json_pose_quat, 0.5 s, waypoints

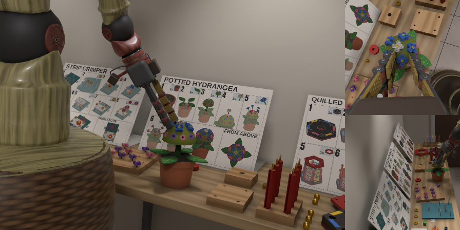R 461 84 188, 45 -29 -84, -69 -71 -13, 29. Base. Camera -255 -707 412, 67 72 -19, 74 -66 8
{"arm": {"position": [0.461, 0.084, 0.188], "rotation": [0.045, 0.883, -0.376, 0.277], "gripper": 0.029}, "base": [0.000, 0.000, 0.000]}

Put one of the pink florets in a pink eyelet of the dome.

{"arm": {"position": [0.464, 0.123, 0.196], "rotation": [0.034, 0.887, -0.401, 0.226], "gripper": 0.033}}
